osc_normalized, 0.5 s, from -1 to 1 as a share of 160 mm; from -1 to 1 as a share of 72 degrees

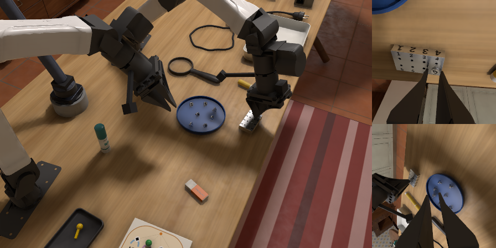R 330 -29 141, 61 20 -77, -68 -37 -63, 15. L 531 123 30, 31 -14 -94, 34 94 -3, 18. Camera 541 -538 732, -20 61 -77, 95 32 0

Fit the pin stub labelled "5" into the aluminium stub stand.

[0.000, 0.000, 0.000, 0.000, 0.000, 0.000, 0.59, -0.050, 0.015, 0.199, -0.003, -0.007, -0.001, 0.52]
